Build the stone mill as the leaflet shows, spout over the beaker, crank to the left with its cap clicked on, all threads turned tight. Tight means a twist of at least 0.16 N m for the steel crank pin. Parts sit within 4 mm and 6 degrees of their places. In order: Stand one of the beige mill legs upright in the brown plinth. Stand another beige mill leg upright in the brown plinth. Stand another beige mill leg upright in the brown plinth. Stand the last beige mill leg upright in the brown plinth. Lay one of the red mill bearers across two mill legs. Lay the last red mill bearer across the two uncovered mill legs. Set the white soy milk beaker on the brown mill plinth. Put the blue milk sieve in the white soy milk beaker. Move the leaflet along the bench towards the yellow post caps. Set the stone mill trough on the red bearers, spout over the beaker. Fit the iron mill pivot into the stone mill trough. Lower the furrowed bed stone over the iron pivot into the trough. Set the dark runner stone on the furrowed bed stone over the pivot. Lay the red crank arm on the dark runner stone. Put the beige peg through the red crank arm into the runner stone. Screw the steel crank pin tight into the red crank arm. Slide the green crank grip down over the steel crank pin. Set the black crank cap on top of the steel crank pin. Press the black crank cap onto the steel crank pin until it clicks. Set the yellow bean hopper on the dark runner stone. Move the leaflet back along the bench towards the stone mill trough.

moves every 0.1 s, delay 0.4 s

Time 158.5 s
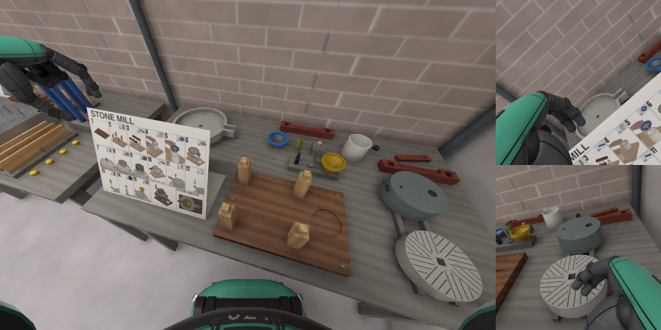C551 R624607236433565535547501588054t515512624i524581625m506581626r490540566l478539559e567590180 L416545325511597523459525412050t515486624i524421626m506421626r490460566l479461559e371549228 E500542

R517492553493498483500
R516493554493498483500
R516495554494498483500
R516497554494498483500
R516499554494498483500
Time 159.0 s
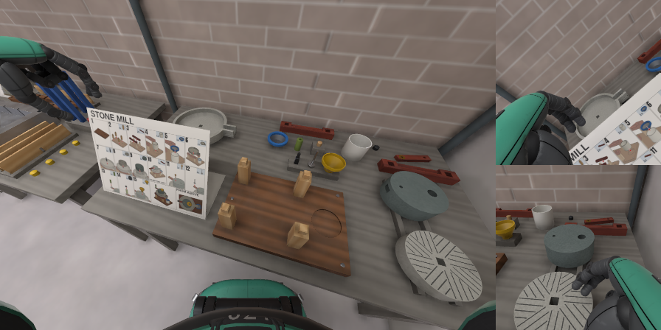C551 R634603254448581527544499590054t515512624i524581625m506581626r490540566l478539559e577589183 L416545325511597523459525412050t515486624i524421626m506421626r490460566l479461559e371549228 E500542

R516500554494498483500
R516502554494498483500
R516503554494498482500
R516504554493498482500
R516505553493498483500
